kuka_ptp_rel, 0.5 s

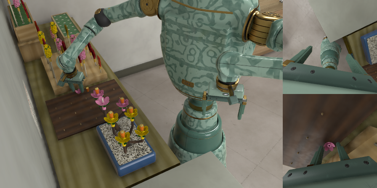R joints 17 70 -37 77 96 -87 1, 322 -573 35, -16 -6 -98, 43 -90 -1, 42. L joints 107 60 -108 143 -122 97 -103, 294 221 261, 0 0 -100, 41 -91 0, 110. Torso joints 388. Base. Camera 1011 473 949, -59 -51 -63, -62 79 -6

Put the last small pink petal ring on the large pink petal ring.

R: PTP_REL {A1 0.21, A2 -0.39, A3 -0.13, A4 -0.36, A5 -0.17, A6 -0.07, A7 -0.09}
R: GRIP(39.1)
L: PTP_REL {A1 -0.01, A2 -0.05, A3 0.01, A4 -0.04, A5 0.02, A6 0.01, A7 0.01}
